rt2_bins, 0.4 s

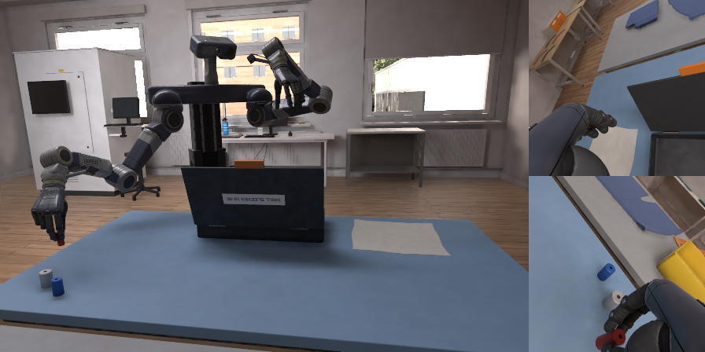R 471 -608 104, 1 -1 -100, 98 -19 1, 10, tips 16 33 124, 23 58 125, 6 59 126, -10 41 57, -21 40 52. L 466 134 444, 0 0 -100, -100 0 0, 96, tips 15 12 123, 21 -106 124, 4 -106 125, -13 -107 122, -28 -104 102. Base. Camera 1601 -458 470, -89 40 -21, 41 91 -3

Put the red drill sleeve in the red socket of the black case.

0 103 202 128 128 127 183 255 128 130 127 128 127 128 128 127 127 127 129 128 127 129 127 128 128 128 128 128 128 0 128 128 128 128 128 128 128 128 128 128 128 128 128 128 128 128 128 128
